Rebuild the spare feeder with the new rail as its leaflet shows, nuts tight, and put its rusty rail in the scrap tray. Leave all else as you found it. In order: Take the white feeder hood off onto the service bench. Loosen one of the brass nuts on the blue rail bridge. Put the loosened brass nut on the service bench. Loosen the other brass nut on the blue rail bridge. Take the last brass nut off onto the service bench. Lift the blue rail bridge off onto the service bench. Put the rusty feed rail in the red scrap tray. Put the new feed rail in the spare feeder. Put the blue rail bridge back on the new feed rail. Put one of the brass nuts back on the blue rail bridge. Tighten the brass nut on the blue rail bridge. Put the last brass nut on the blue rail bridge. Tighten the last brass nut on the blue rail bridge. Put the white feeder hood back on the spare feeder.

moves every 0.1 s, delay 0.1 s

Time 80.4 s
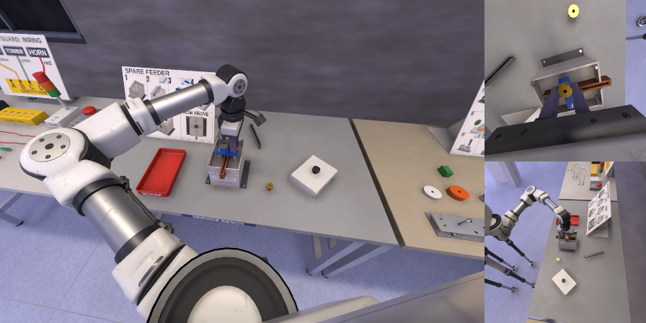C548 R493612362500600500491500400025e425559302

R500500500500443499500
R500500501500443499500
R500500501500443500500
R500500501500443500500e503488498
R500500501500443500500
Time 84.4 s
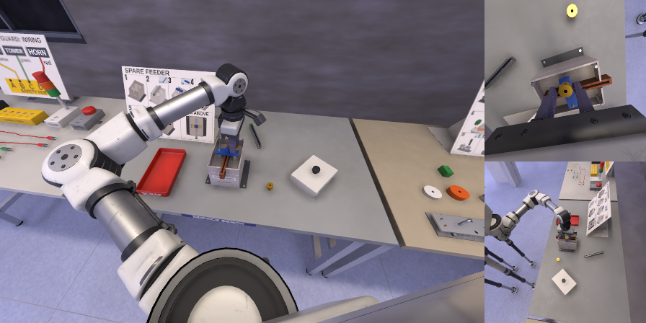C548 R493612362499600500467500405034e425566304

R500500500500556500500
R500500500500557500500e500501500
R500500500500557501500e500490498
R500500500500557501500
R500500500500557500500
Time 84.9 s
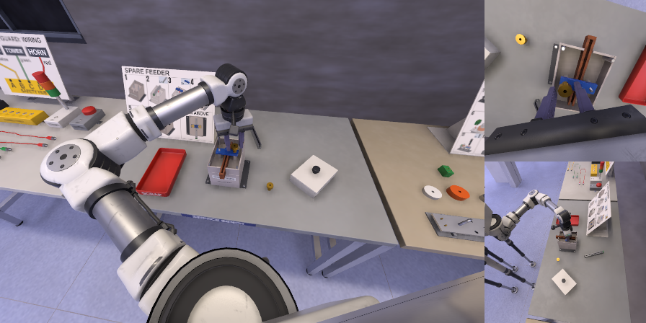C548 R493612362500600500402500480034e425566304

R500501500500553500486
R500500500500534500500
R500500500500513500500
hold
hold
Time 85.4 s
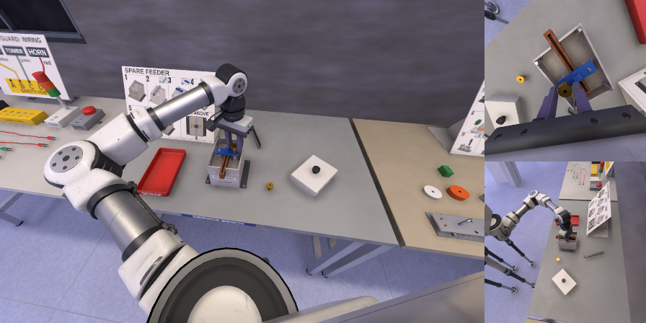C548 R493612362500600500414500550025e425568304

hold
R499500500500500500494
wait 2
R500500500500477500500
R500500500500453500500
R500500500500444500500
R499500500500444500500
